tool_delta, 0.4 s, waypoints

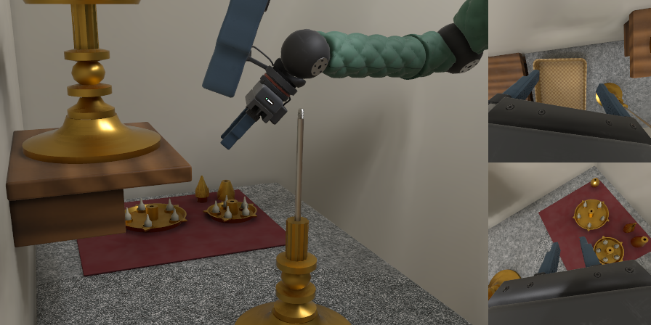R -28 241 1010, -67 75 -2, -3 1 100, 39. L -14 50 411, -33 93 -13, -2 13 99, 110. Base. Camera 1205, 0 27 96, 100 0 0

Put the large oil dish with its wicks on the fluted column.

R548570626482501519500 L500500500500500500500 B500500500
